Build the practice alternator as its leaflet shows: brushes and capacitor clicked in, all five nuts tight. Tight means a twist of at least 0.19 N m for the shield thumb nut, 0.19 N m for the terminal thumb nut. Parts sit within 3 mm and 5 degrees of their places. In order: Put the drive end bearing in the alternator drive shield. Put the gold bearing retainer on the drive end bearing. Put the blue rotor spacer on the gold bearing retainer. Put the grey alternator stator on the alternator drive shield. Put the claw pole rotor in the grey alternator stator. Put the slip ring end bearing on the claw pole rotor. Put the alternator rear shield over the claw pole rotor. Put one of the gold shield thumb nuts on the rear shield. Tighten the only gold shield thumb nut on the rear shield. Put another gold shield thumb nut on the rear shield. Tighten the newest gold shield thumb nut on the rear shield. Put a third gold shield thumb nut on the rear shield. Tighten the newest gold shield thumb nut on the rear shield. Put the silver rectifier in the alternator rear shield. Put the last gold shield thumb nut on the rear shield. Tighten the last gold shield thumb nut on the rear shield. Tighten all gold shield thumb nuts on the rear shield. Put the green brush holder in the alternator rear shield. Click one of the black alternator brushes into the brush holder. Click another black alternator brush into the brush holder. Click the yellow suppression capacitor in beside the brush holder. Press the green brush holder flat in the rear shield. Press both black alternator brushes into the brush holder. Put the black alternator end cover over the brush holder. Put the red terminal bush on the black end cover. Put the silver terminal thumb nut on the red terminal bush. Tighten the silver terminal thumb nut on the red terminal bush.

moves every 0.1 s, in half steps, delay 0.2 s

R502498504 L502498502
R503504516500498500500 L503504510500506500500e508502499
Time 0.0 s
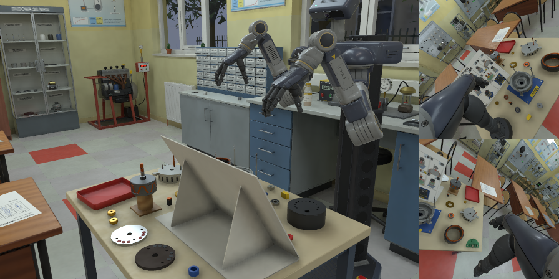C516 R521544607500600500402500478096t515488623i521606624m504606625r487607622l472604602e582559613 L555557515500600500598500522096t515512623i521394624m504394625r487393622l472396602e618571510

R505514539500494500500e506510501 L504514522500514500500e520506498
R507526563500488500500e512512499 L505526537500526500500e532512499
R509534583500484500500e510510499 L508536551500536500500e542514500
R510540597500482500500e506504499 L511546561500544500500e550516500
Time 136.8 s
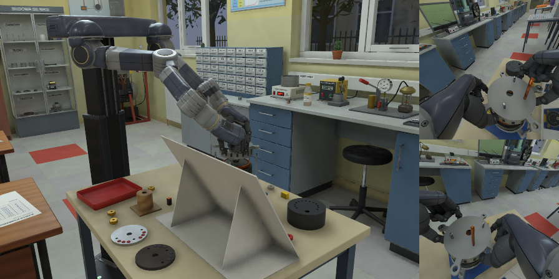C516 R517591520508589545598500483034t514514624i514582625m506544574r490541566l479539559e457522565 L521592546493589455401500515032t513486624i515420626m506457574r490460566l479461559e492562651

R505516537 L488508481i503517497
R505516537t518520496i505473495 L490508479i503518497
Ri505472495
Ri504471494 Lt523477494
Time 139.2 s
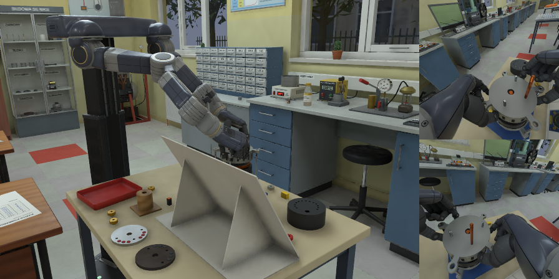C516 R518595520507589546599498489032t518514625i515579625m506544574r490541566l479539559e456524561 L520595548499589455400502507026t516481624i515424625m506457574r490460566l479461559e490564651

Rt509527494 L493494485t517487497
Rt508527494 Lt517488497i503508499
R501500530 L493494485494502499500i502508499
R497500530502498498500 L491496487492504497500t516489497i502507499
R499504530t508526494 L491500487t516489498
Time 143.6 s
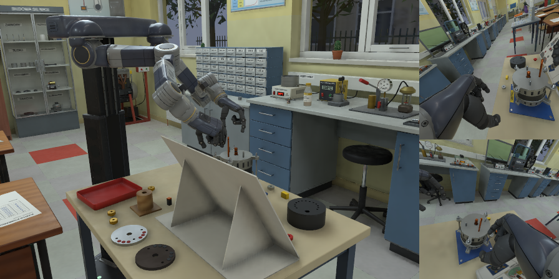C516 R493584522507593537600496492026t515518625i515574625m506544574r490541566l479539559e460516575 L520586581499594465411515543037t515490624i515417625m506457574r490460566l479461559e486568687

R387504510486494503500t500504500i500496500m500500499e499516510 L493490600517540489500
R388502498486494503500t500501500i500501500m500500501e497524492 L495488600519542492500
R389502486486494503500i500501500e496526476 L493488600519542494500
R390504474486494503500t500499500i500501500e494524455 L493490598519542494500
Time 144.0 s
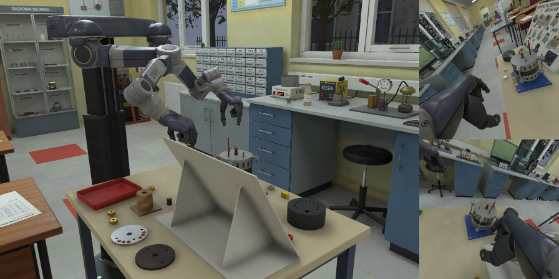C516 R472585525505596527600496495023t515520625i515573625m506543574r490541566l479539559e460518578 L519584600500597476427517566037t515490624i515417625m506457574r490460566l479461559e483563703

R393504467488496503500e492500433 L493490598516542495500
R396504455488496503500e488470411 L496488594516540497500
R400502447486496503500e480458402 L496490588516538497500
R405502443486494503500e470464401 L496494572514532499500
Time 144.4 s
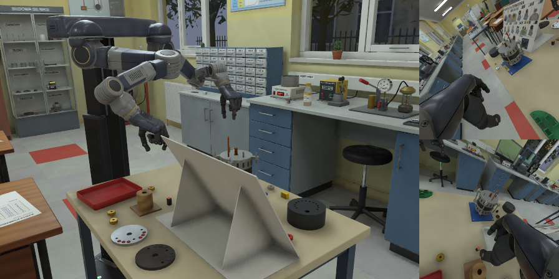C516 R446585518503599516600498499023t515520625i515574625m506543574r490541566l479539559e458519564 L518582625500599490456509589037t515490624i515417625m506457574r490460566l479461559e477545726

R407504444488494503500e464492411 L497500554510524499500e484484517
R413506444488496503500e462528426 L499516534506514501500
R422514451488496503500e463538441 L499528516504508500500
R445540467492498501500e470536457 L499520506
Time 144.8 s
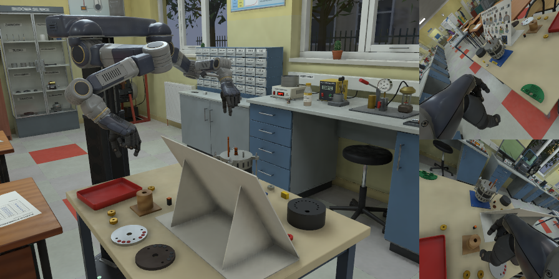C516 R428586508501600507600499503023t515520625i515574625m506543575r490541566l479539559e452515548 L517581638500600498474502597037t515490624i515417625m506457574r490460566l479461559e473540731

R468566481496500500500e476542474
R485588493e481550488
R494602499498500502500e482554496
R498606502e482552498
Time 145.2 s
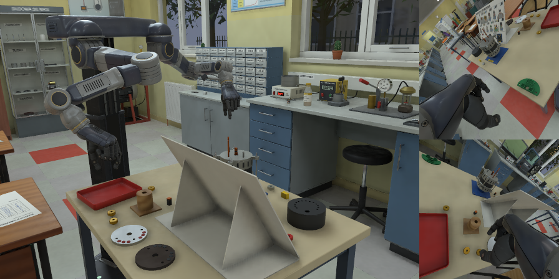C516 R415597499500600501600500504023t515520625i515574625m506543575r490541566l479539559e444526537 L517586640500600500478500597037t515490624i515417625m506457574r490460566l479461559e472542731

R500598502498500500500e480546496
R498576500
R498550500
R498524502
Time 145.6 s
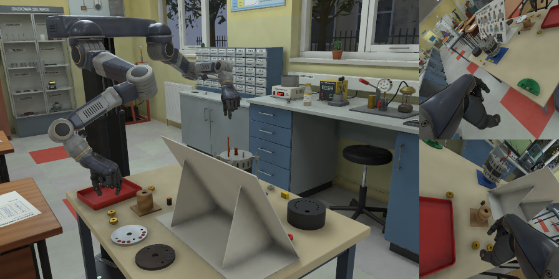C516 R415619499500600500600500505023t515520625i515574625m506543575r490541566l479539559e440537537 L517585640500600500478500597037t515490624i515417625m506457574r490460566l479461559e472542731

hold
hold
hold
R500518500
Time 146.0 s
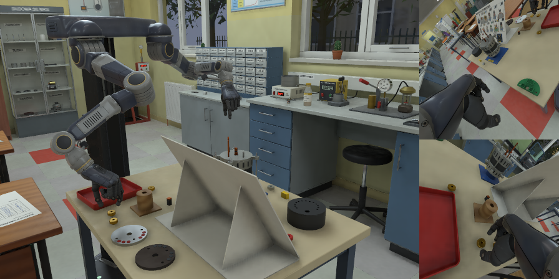C516 R415624499500600500600500505023t515520625i515574625m506543575r490541566l479539559e439539537 L517585640500600500478500597037t515490624i515417625m506457574r490460566l479461559e472542731

R502536502
R502536502
R500526500e490510495
R498514500
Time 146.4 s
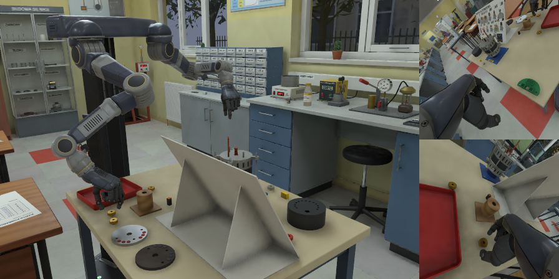C516 R416628500500600500600500505023t515520625i515574625m506543575r490541566l479539559e438541537 L517585640500600500478500597037t515490624i515417625m506457574r490460566l479461559e472542731

hold
R498500502
Rt500505500i500496500
Rt500512500i500489500
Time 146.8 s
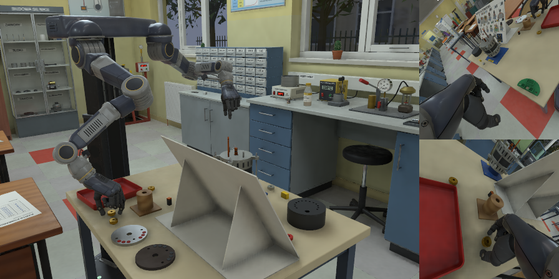C516 R416632499500600500600500505023t515520625i515574625m506543575r490541566l479539559e437542537 L517585640500600500478500597037t515490624i515417625m506457574r490460566l479461559e472542731

Rt500508500i500491500
Rt500505499i500495499m500500499
Rt501509498i501492498m500500497r500500497l500500498
Rt501512497i501490497
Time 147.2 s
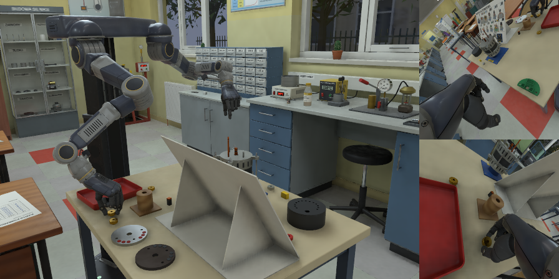C516 R416632499500600500600500505011t515529625i515565625m506543574r490541566l479539559e437542537 L517585640500600500478500597037t515490624i515417625m506457574r490460566l479461559e472542731

Rm500500497r500500497l501500497
R498496500t501511497i501490497m500500497r500500497
R498492500m500500497l501501498
R498486500m500500497r500500497l500500498
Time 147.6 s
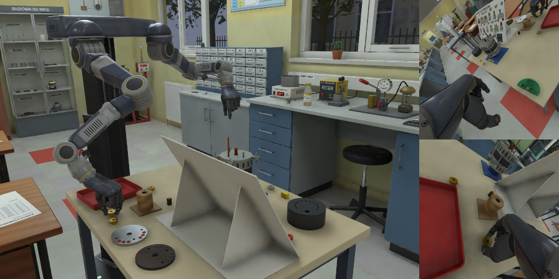C516 R416632499500600500600500505008t515531624i515564625m506544571r490541563l479540556e437542537 L517585640500600500478500597037t515490624i515417625m506457574r490460566l479461559e472542731

R500478502m500500497l500500498
R500460502m500500497r500501497l500500498
R502442502e518470504
R517428514500502500500m500500497r500501498l500501498e533454515
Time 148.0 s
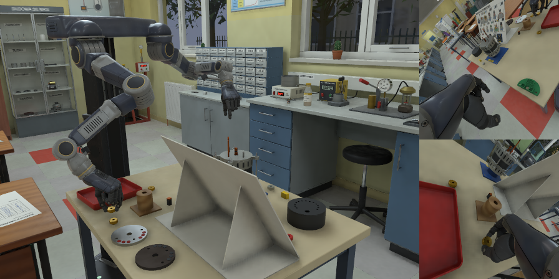C516 R416626500500600500600500505008t515531624i515564625m506544567r490541559l479540553e439540538 L517585640500600500478500597037t515490624i515417625m506457574r490460566l479461559e472542731

R536420527500508500500e547442534
R558432543500512498500m500501498r499501498e555442557
R574452555502516500500e557446579
R581466559502518500500e554442591
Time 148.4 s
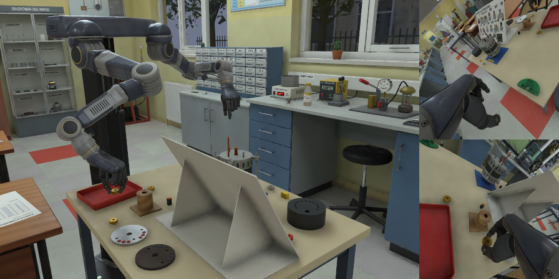C516 R422612503500600499600500501008t515531624i515564625m506544564r490542557l479541552e445532541 L517585640500600500478500597037t515490624i515417625m506457574r490460566l479461559e472542731

R585470562500518500500e542438594
R585470558500518500500e533438601
R588470552502518500500e525436603
R593470542500518498500e513434600
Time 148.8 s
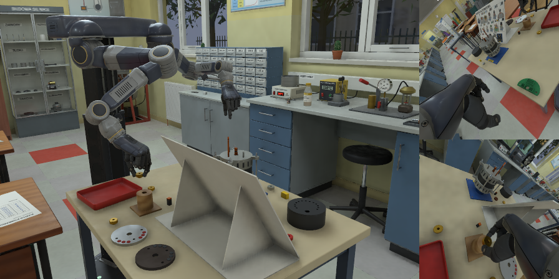C516 R442604518500600500599500486009t515531624i515564625m506545563r490542556l478541551e458515566 L517585640500600500478500597037t515490624i515417625m506457574r490460566l479461559e472542731

R595470534500518498500e502438589
R598470523500520500500e495438580
R601470513500520500500e489442559
R602468501500520500500e488450543
